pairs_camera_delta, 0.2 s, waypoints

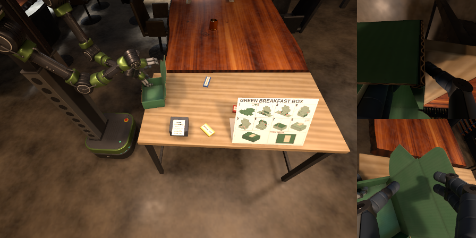R -173 -369 1172, 61 -21 76, 74 -21 -64, 56, tips 0 -37 146, 12 36 147, -12 36 146. L -228 -287 1414, 51 50 70, 3 -82 57, 7, tips 0 19 145, 12 -7 146, -12 -4 146. Base. Camera 1817, -7 -56 -82

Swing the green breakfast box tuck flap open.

R: position x=+5 y=+28 z=-26 rotation rx=-2.9 ry=+6.3 rz=-9.5 grip=+1 thumb thumb_x=+0 thumb_y=+0 thumb_z=+0 index index_x=+0 index_y=+0 index_z=+0 middle middle_x=+0 middle_y=+0 middle_z=+0 | L: position x=+0 y=+1 z=+1 rotation rx=-0.1 ry=+0.1 rz=+0.1 grip=-7 thumb thumb_x=+0 thumb_y=-3 thumb_z=-1 index index_x=+0 index_y=+2 index_z=-1 middle middle_x=+0 middle_y=+2 middle_z=-1 | base forward=+0 left=+0 turn_left=-0.1
